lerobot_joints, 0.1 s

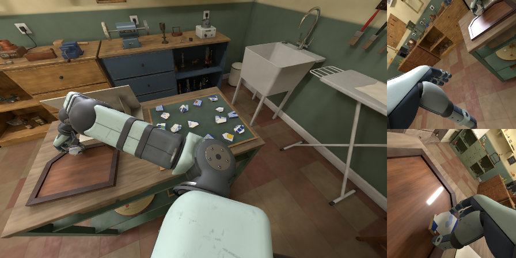R joints 109 -2 -38 51 -56 -8 2, 672 -220 55, 0 0 -100, 84 54 0, 35, tips 13 5 105, 13 68 105, 6 37 53, -8 36 47. L joints 169 71 47 99 80 -29 -88, 424 377 274, 1 0 -100, -87 50 -1, 81, tips 13 10 103, 18 -89 104, 3 -90 105, -11 -90 102. Torso joints 678. Base. Head -75 50. Camera 73 -73 567, 17 -62 -77, -96 -26 0
{"right_j1.pos": 108.9, "right_j2.pos": -1.7, "right_j3.pos": -38.0, "right_j4.pos": 51.4, "right_j5.pos": -55.7, "right_j6.pos": -8.4, "right_j7.pos": 1.7, "right_grip.pos": 44, "right_thumb_x.pos": 12.9, "right_thumb_y.pos": 4.8, "right_thumb_z.pos": 104.5, "right_index_x.pos": 12.9, "right_index_y.pos": 67.8, "right_index_z.pos": 105.4, "right_middle_x.pos": 5.7, "right_middle_y.pos": 37.5, "right_middle_z.pos": 53.4, "right_ring_x.pos": -8.3, "right_ring_y.pos": 35.5, "right_ring_z.pos": 46.8, "left_j1.pos": 168.9, "left_j2.pos": 71.1, "left_j3.pos": 46.8, "left_j4.pos": 99.5, "left_j5.pos": 80.3, "left_j6.pos": -29.1, "left_j7.pos": -88.4, "left_grip.pos": 100, "left_thumb_x.pos": 12.6, "left_thumb_y.pos": 10.3, "left_thumb_z.pos": 103.3, "left_index_x.pos": 17.7, "left_index_y.pos": -89.0, "left_index_z.pos": 104.3, "left_middle_x.pos": 3.4, "left_middle_y.pos": -89.5, "left_middle_z.pos": 105.3, "left_ring_x.pos": -10.6, "left_ring_y.pos": -90.1, "left_ring_z.pos": 102.1, "t1.pos": 678.0, "forward.pos": 0.0, "left.pos": 0.0, "turn_left.pos": 0.0, "pan.pos": -74.6, "tilt.pos": 50.3}

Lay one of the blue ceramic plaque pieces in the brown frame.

{"right_j1.pos": 109.0, "right_j2.pos": -2.1, "right_j3.pos": -37.8, "right_j4.pos": 51.3, "right_j5.pos": -55.2, "right_j6.pos": -8.6, "right_j7.pos": 2.4, "right_grip.pos": 25, "right_thumb_x.pos": 12.8, "right_thumb_y.pos": 16.6, "right_thumb_z.pos": 103.9, "right_index_x.pos": 13.8, "right_index_y.pos": 56.1, "right_index_z.pos": 103.6, "right_middle_x.pos": 5.6, "right_middle_y.pos": 37.6, "right_middle_z.pos": 53.4, "right_ring_x.pos": -8.3, "right_ring_y.pos": 35.2, "right_ring_z.pos": 47.5, "left_j1.pos": 169.0, "left_j2.pos": 71.1, "left_j3.pos": 46.8, "left_j4.pos": 99.5, "left_j5.pos": 80.3, "left_j6.pos": -29.1, "left_j7.pos": -88.5, "left_grip.pos": 100, "left_thumb_x.pos": 12.6, "left_thumb_y.pos": 10.3, "left_thumb_z.pos": 103.3, "left_index_x.pos": 17.7, "left_index_y.pos": -89.0, "left_index_z.pos": 104.3, "left_middle_x.pos": 3.4, "left_middle_y.pos": -89.5, "left_middle_z.pos": 105.3, "left_ring_x.pos": -10.6, "left_ring_y.pos": -90.1, "left_ring_z.pos": 102.1, "t1.pos": 678.0, "forward.pos": 0.0, "left.pos": 0.0, "turn_left.pos": 0.0, "pan.pos": -74.6, "tilt.pos": 50.3}
